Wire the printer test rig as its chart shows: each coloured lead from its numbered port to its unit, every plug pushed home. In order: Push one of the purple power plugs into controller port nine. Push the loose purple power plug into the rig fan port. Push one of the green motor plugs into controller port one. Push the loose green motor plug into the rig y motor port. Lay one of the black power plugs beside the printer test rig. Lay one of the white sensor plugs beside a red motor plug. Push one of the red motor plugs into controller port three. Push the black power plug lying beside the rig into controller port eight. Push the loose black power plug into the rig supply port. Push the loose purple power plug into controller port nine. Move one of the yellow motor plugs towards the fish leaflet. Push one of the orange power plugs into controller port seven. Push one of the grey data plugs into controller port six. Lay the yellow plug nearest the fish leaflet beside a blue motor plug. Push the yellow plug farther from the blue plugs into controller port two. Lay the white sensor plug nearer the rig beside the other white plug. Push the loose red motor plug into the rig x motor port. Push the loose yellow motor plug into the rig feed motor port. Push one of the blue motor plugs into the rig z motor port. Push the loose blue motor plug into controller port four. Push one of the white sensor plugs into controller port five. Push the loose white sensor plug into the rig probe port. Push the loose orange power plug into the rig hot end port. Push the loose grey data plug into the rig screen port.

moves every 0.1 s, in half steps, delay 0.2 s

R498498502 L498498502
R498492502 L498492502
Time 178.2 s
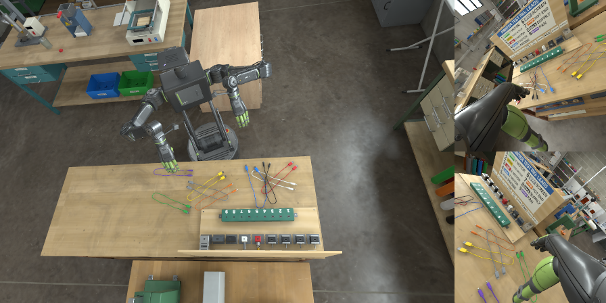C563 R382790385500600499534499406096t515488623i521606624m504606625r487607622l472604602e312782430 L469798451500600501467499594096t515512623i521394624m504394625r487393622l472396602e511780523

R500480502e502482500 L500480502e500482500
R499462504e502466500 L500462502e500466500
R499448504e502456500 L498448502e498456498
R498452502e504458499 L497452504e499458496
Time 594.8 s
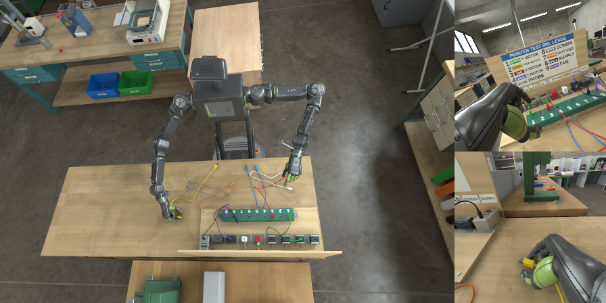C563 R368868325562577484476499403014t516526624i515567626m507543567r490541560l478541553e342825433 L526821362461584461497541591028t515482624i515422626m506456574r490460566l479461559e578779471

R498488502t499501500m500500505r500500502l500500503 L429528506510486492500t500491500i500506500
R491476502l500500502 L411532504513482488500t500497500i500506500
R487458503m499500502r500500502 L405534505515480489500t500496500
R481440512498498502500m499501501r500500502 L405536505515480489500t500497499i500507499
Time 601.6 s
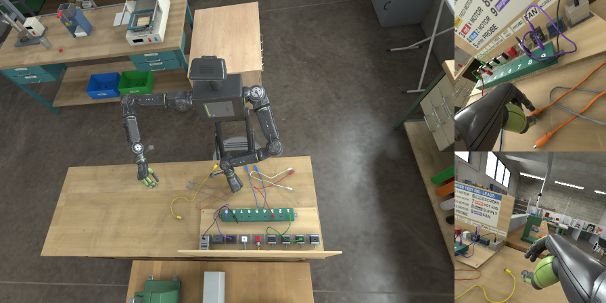C563 R346816364544579458498453412024t515527625i524566626m506567625r490540566l479539560e310771477 L455868364500600500457500590000t515464624i517443626m506456568r491460560l479460554e519804403

L502462502m500500497r499499498l500499498
L502474502
L502490502
Li502516494m500499499r500499499l500499499
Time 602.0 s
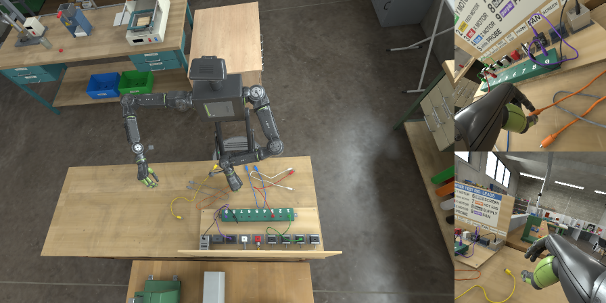C563 R347816364544579458498453412024t515527625i524566626m506567625r490540566l479539560e310771477 L455862364500600499457500590000t515464624i517444626m506456565r490460558l479459552e520802403

hold
hold
Lr500498499
hold
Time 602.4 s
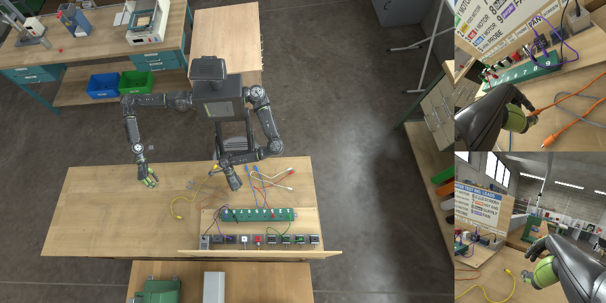C563 R346816364544579458498453412024t515527625i524566626m506567625r490540566l479539560e310771477 L455861364500600500457500590000t515464625i516444626m507455563r490459556l478458551e520802402

Re497518504
hold
R507496504498498500500 L502496502500500502500
R525502505499494506500 L504490503496502509500
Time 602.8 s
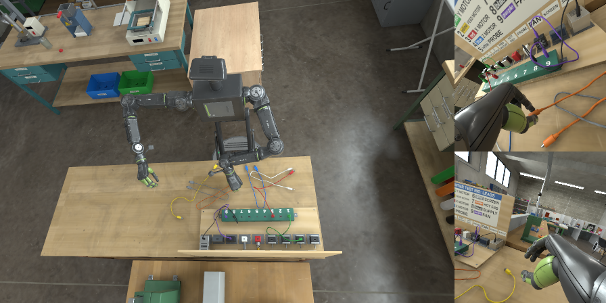C563 R347816364544579457498453412024t515527625i524566626m506567625r490540566l479539560e310773478 L455861364500600500457500590000t515464625i516444626m507455563r490457556l478458551e520801402

R548502506500490512500e499514487 L505482503494502517500
R562506507499488514500e501522486 L508482502494502519500
R568502506497488514500e499530484 L506486501492502521500
R570506508497486514500 L505486503491502523500
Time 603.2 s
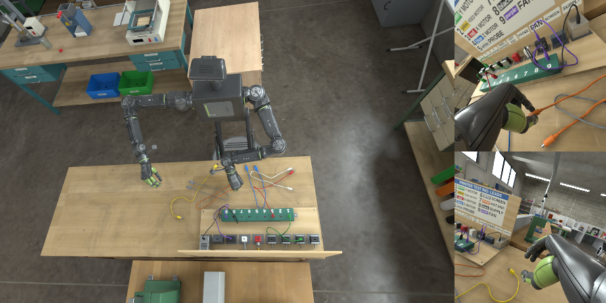C563 R353817365542581460506453412024t515527625i524566626m506567625r490540566l479539560e310774477 L455859364492600497458499591000t515464625i516444626m507455563r490457556l478458551e523801404

R580508508496484518500 L507484506490502527500e545498520
R596510510494482521500e509590467 L509482504487502532500e554502527
R604510509491480523500 L515484507487504534500
R604512511491480523500 L518488510489504534500
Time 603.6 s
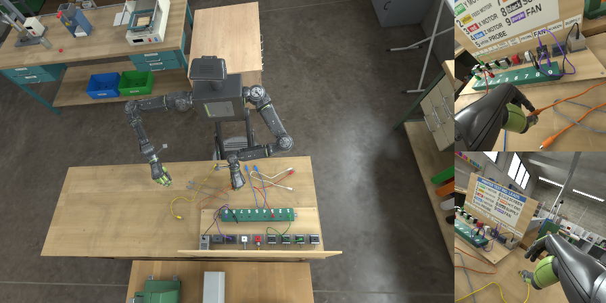C563 R372819366536585462523452415024t515527625i524566626m506567625r490540566l479539560e310787471 L455855364471595489460498591000t515464625i516444626m507455563r490457556l478458551e535802409

R606510512490480520500 L521490508488502536500
R606512512488480520500 L523492509488502536500
R604512511486480520500 L522492511489504534500
R603512513486480520500 L520492510489504534500t503484494
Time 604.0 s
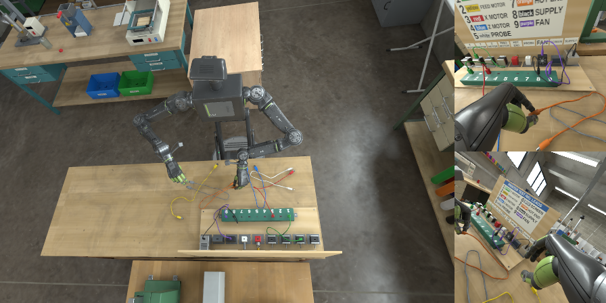C563 R391822368529587461540452422024t515527625i524566626m506567625r490540566l479539560e315803463 L458853366450585483462496592000t515464625i516444626m507455563r490457556l478458551e545804416

R603512513484480517500 L521492508488502536500
R603512513484480517500 L520492510488502536500e540508553
R601514513483480515500 L520492510490502529500
R601514513481480514500 L518492510494502521500
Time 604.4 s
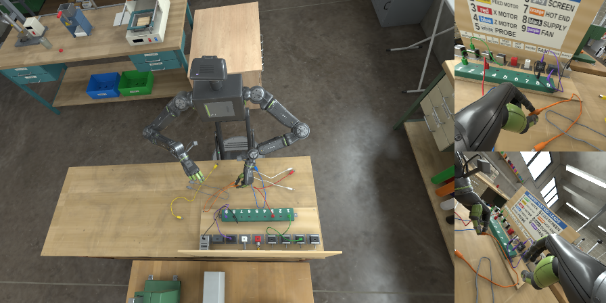C563 R413825370522586455558451435024t515527625i524566626m506567625r490540566l479539560e326818450 L462851367429567478465494593000t516464624i516444626m507455563r490457556l478458551e556808429

R601514513481480514500 L511494506497500514500
R601514513481480512500
R600518511480480510500 L500498502
R596520508478480508500 L500498502
